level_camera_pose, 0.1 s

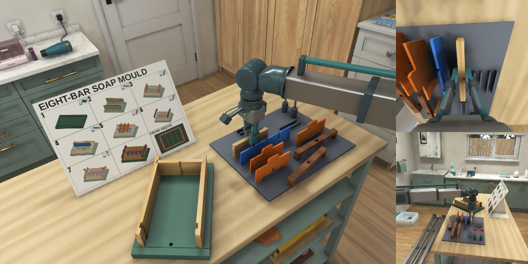R 109 602 687, 0 100 0, -53 0 85, 11. Base. Camera 657, -6 63 77, 99 10 0
R527651422500600500447500585011 B500500500

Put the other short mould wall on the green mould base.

R527649422500600500447500585000
